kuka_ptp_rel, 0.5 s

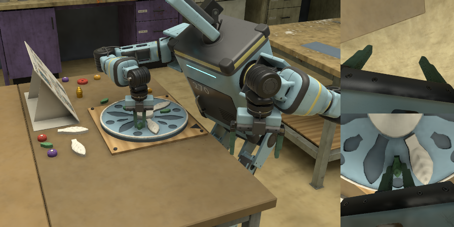R joints 109 36 -84 127 84 -95 33, 383 -120 47, 0 0 -100, -83 55 0, 21. L joints 154 78 -100 98 -79 113 -115, 422 496 243, 0 0 -100, -69 72 0, 110. Torso joints 384. Base. Camera 1188 1075 835, -56 -69 -46, -78 62 1

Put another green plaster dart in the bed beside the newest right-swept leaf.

R: PTP_REL {A1 0.00, A2 0.04, A3 -0.01, A4 0.22, A5 -0.07, A6 -0.02, A7 0.17}
R: GRIP(35.6)
L: PTP_REL {A1 0.11, A2 0.14, A3 0.07, A4 0.22, A5 0.04, A6 0.10, A7 0.11}
